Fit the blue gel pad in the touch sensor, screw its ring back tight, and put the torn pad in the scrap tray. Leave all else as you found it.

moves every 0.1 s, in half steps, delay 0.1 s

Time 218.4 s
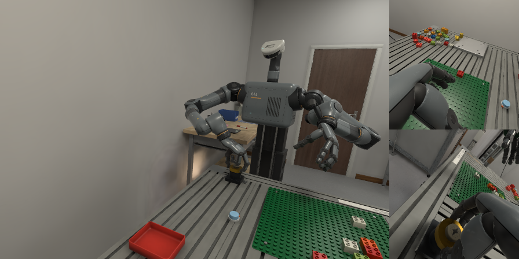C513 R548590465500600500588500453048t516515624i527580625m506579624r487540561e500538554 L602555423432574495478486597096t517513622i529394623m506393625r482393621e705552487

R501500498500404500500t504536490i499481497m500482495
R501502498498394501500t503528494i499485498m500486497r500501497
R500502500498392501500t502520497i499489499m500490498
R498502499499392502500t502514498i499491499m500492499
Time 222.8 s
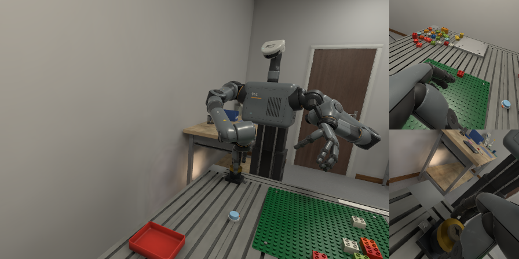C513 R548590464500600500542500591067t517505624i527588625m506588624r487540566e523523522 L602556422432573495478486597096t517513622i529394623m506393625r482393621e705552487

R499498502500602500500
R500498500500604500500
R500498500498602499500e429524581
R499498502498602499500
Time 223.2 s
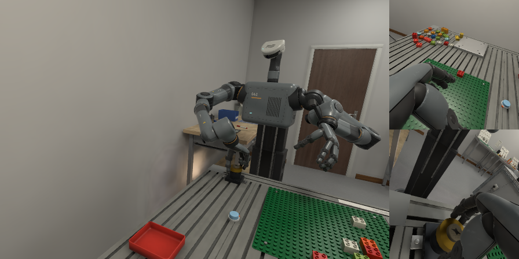C513 R548590464499600501590500543067t517505624i527588625m506588624r487540566e512526532 L602556422432573495478486597096t517513622i529394623m506393625r482393621e705552487

R499498502498602499500t500503500i500498500m500497500
R502498501500604500500t500509500i499492500m500492500
R504498501500596500500t500503500i500497500m500496500
R504498501496558499500t500510500i500495500m500496500r500500499
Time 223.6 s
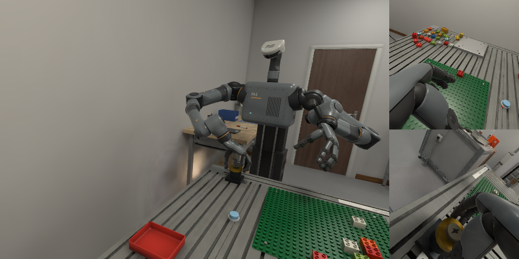C513 R547590464499600502590501457057t517510624i527584625m506583624r487540566e497525552 L602555423432573495478486597096t517513622i529394623m506393625r482393621e705552487

R504498501496518499500t500501500i500498500r500500501
Rt500499500i500495500m500495500
Ri500495500m500495500r500500501
Rt501506500i500498500m500498500
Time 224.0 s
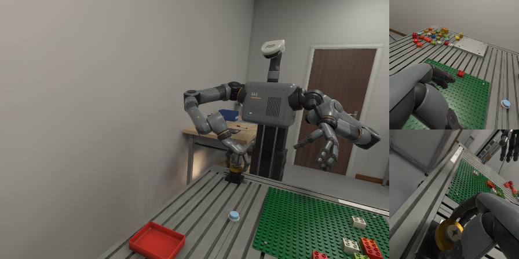C513 R548590464500600500582500443053t516510624i527580625m506579624r487540567e496524554 L602556422432574495478486597096t517513622i529394623m506393625r482393621e705552487

Rt501523497i499492499m500493498r500500497
R498500501500476500500t503537492i499485498m500487496
R498500501500434500500t504540489i499482496m500484495r500500497
R500500500498406499500t504537490i498480496m500481495r500500497
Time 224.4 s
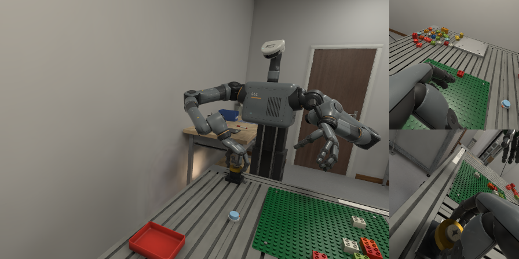C513 R548590465500600500590500456049t516515623i527580625m506579624r487540564e498527550 L602555423432574495478486597096t517513622i529394623m506393625r482393621e705552487

R502500501498398499500t504532492i498480496m500482495r500500497
R500500500498398501500t503528494i499483498m500485497r500500497
R500502500499398502500t503523495i499486498m500488497r500500497
R498502501499396502500t502519497i499489499m500490498
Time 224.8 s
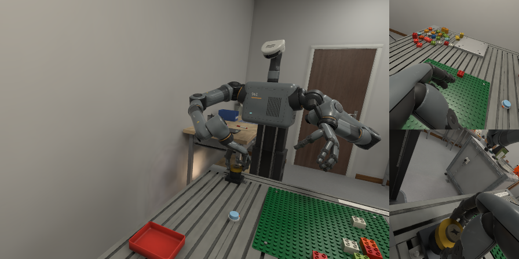C513 R548590464501600500598500521048t516515624i527580625m506579624r487540561e507528538 L602556422432574495478486597096t517513622i529394623m506393625r482393621e705552487

R498504501499396502500t502515498i499490499m500491498r500501497
R498504501499398502500t502514498i499491499m500492498
R496504501499398502500i499490499m500491498
R496506501498398501500t502518498i499489499m500490498r500501499
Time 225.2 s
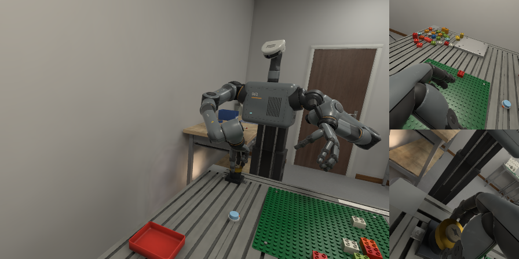C513 R549590465501600500545499589050t516514623i527580625m506579624r487541558e525523520 L603556422432573495478486597096t517513622i529394623m506393625r482393621e705552487

R494506500498396501500t503522496i499487498m500488497
R494506500498398501500t503524496i499486498m500487497r500501499
R494506500498398501500t504525496
R494506500498396501500
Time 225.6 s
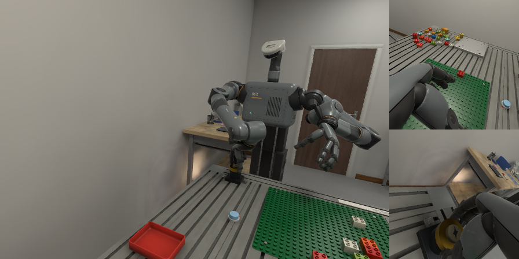C513 R549589465501600500478500597049t516513623i527579625m506578624r487542557e530517517 L603555423432573495478486597096t517513622i529394623m506393625r482393621e705552487

R494508498498396501500
R494508498498396499500t504524496i499488499m500489498
R494508498498398499500
R494508498498396499500t503523497m500490498
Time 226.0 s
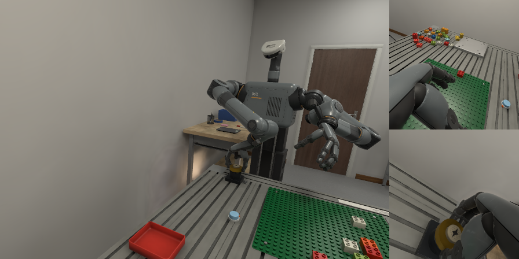C513 R549589465500600501415500553049t516513623i526579625m506578624r486542556e527507518 L603555423432573495478486597096t517513622i529394623m506393625r482393621e705552487

R494508498499398498500
R496508499499398498500i499489498
R496510499499396498500t503523496m500491498
R498510499499396496500
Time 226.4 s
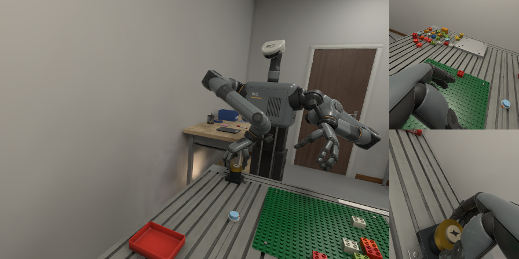C513 R548589465499600500405499467049t516512624i526578624m506577624r486542556e517494526 L602555423432573495478486597096t517513622i529394623m506393625r482393621e705552487

R499508502499396496500e455468553
R501508502499398496500t501512499i500495500m500496500e455470557
R501508502501396496500t499500500i500499500m500500501e460480555
R503506503501420498500t499499500i500501500m500501500e473486540
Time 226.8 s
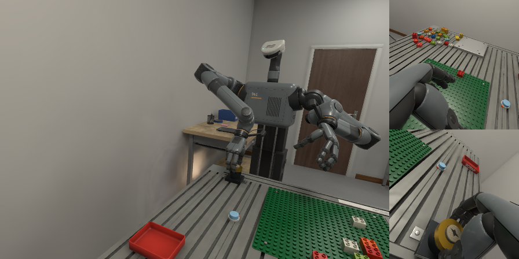C513 R548589464499600500456499410050t517512623i526579624m506577624r486542556e508487538 L602555423432573495478486597096t517513622i529394623m506393625r482393621e705552487

R503504503499460496500t499498500i500501500m500501500
R506500502499514496500t500497500i500501500m500502499
R506500502501564498500t500497500i500501500m500503500
R504500501500594500500t500494500i501507500m500509500r500499504
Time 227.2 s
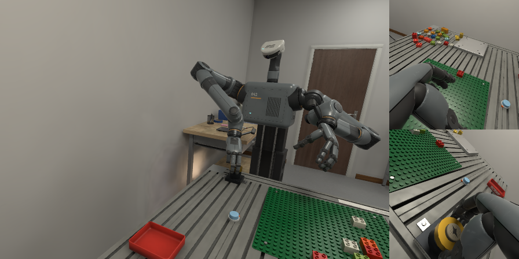C513 R547590464499600500475500403054t516510624i527581624m506579624r486542556e507486539 L602556422432574495478486597096t517513622i529394623m506393625r482393621e705552487

R502498501499602502500t500496500i501508500r500498506
R502500501500606500500r500498507e552528441
R501500498500606500500i500501500r500499506
R501498498501604502500t501500500r500500504
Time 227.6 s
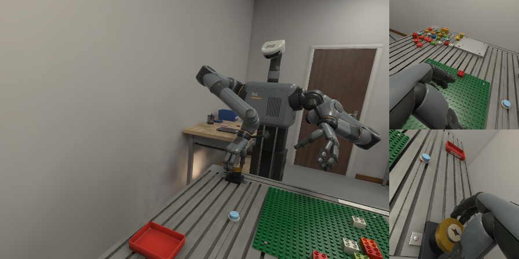C513 R548590464500600500411500455067t516505624i527589624m506587624r487540563e518494525 L602555422432574495478486597096t517513622i529394623m506393625r482393621e705552487

R502498501501602502500
R502500501500602500500r500500501
R502500501500604500500r500500501
R500500500502602501500
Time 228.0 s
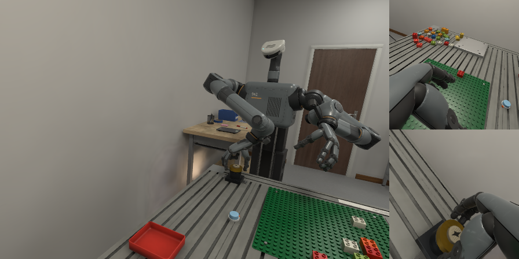C513 R548590464500600499405500532067t517505624i527588625m506588624r487540566e526505518 L602556422432574495478486597096t517513622i529394623m506393625r482393621e705552487

R500502500502602501500
R500500500502602501500e522538488
R498500499502602501500
R499498498499602502500
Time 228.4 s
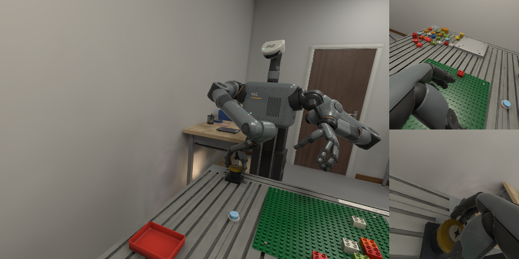C513 R548590465500600500447500585067t517505624i527588625m506588624r487540567e530512516 L602556422432574495478486597096t517513622i529394623m506393625r482393621e705552487

R500500500500602500500
R498500499500602500500
R498500499500602500500
R498498499500604500500
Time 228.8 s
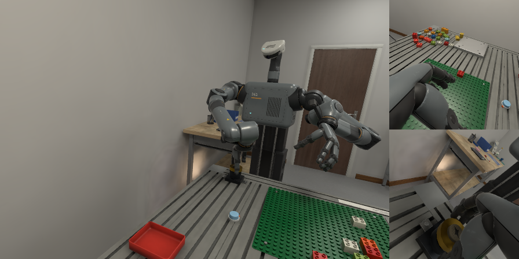C513 R548590464500600500533500594067t517505624i527588625m506588624r487540567e525522520 L602556422432573495478486597096t517513622i529394623m506393625r482393621e705552487

R498498501500602500500
R499498502500602500500
R500498500500602500500
R500496500498604499500
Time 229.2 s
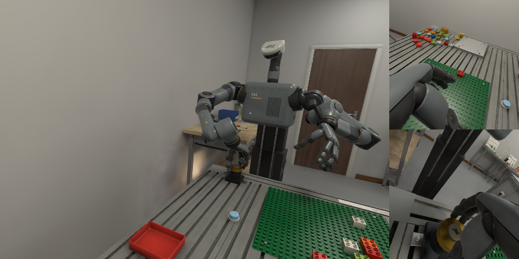C513 R548590464499600501590500543067t517505624i527588625m506588624r487540567e510525533 L602556422432573495478486597096t517513622i529394623m506393625r482393621e705552487

R501498502498604499500
R501498502498602499500t500506500i499494500m500494500
R502498501500600500500t500512500i499488500m500489500
R504498501498578499500t500505500i500497500m500498500
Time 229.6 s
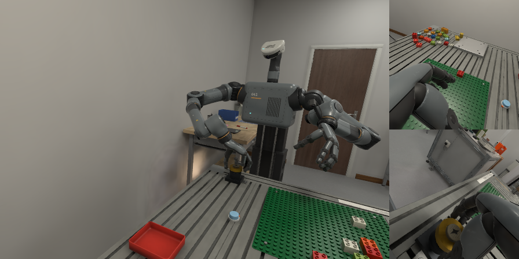C513 R548590464499600501594501466060t517508624i527585625m506584624r487540567e497523551 L602556422432573495478486597096t517513622i529394623m506393625r482393621e705552487

R504498501496536499500t501516499i499493500m500494499r500500498
Rt502529494i499487498m500489497r500500497
Rt503538490i499482497m500483496
Ri499482497m500486496r500500497
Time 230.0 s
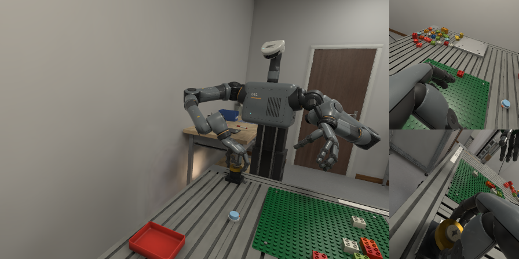C513 R548590465500600500582500443049t516514623i527580625m506579624r487540564e496522554 L602556423432574495478486597096t517513622i529394623m506393625r482393621e705552487

R502500499499476502500t504536490i498480496m500483496r500500497
R502500499499434502500t504533492i499481497m500485497r500500497
R502500499498404499500t503528494i499484498m500487498r500500497
R501502498498396499500t503523496i499487499m500490498r500500497
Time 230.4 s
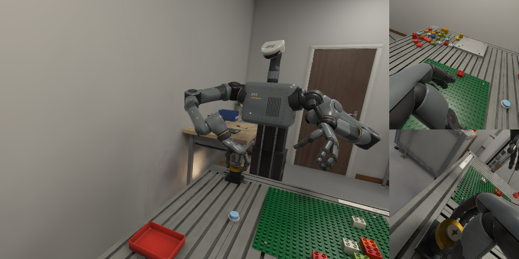C513 R548590465500600500596501471048t516515624i527580625m506578624r487540561e500525546 L602555423432574495478486597096t517513622i529394623m506393625r482393621e705552487

R500502500498394499500t502518497i499490499m500492499
R500502500498394501500t501514498i499491499m500494499r500501498
R500504500499396502500t501513498i499491499
R498504499499396502500t501515498i499489499m500493498
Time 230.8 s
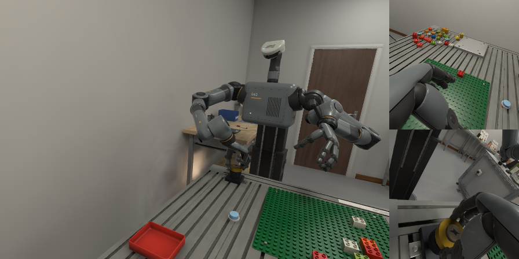C513 R548589464501600500587500549049t517514624i527581625m506579625r487541558e514525529 L602556422432574495478486597096t517513622i529394623m506393625r482393621e705552487

R498504501499396502500t501520497i499487499m500491498r500501499
R498506501499396504500t501523496i499485498m500489497
R496506501497396503500t502525495m500488497r500501499
R496506501498396501500m500489498
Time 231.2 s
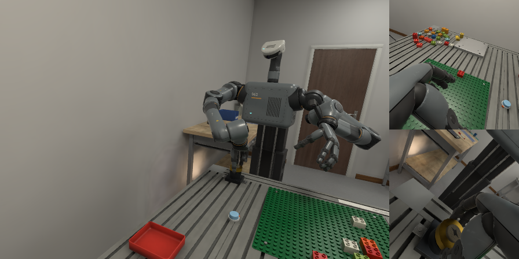C513 R549589465501600500536500593049t516514623i527581625m506579624r487542557e525521520 L603556422432573495478486597096t517513622i529394623m506393625r482393621e705552487

R496506499499394502500
R494506498499394502500t503524495
R494508500498394501500
R494508500498396501500t503523496i499487498
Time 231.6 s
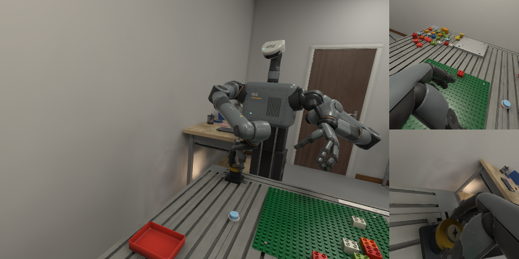C513 R549589465501600501460500592049t516514623i527580625m506579624r486543556e530514516 L603555423432573495478486597096t517513622i529394623m506393625r482393621e705552487

R494508500498396501500
R494508498498396499500t503523496m500491498
R494508498498394499500t503522497i499489499
R494508498498396499500m500492499
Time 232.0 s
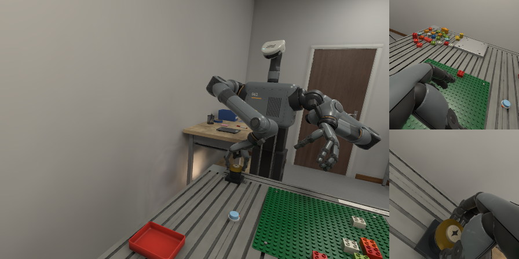C513 R549589465500600500407500536049t516514623i527579624m506578624r486543556e527503518 L603555423432573495478486597096t517513622i529394623m506393625r482393621e705552487

R496508499499396498500t503521497
R496508499501396498500
R498508499501396498500t503523496
R498508499499394498500e455464553
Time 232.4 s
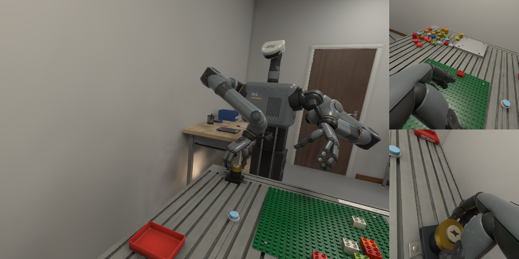C513 R548589464500600500413500450049t517513624i526579624m506578624r486543556e516490529 L602555423432573495478486597096t517513622i529394623m506393625r482393621e705552487

R499508502499394498500e456470556
R499508502501396498500e461478553
R499508502501420498500
R499508502499462498500
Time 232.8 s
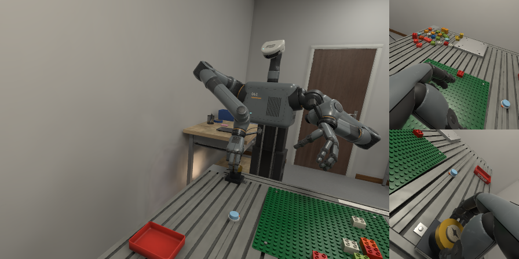C513 R548589464499600500472500404049t517514623i527580624m506578624r486543556e508485539 L602555423432573495478486597096t517513622i529394623m506393625r482393621e705552487

hold
R501508502500498500500
hold
hold
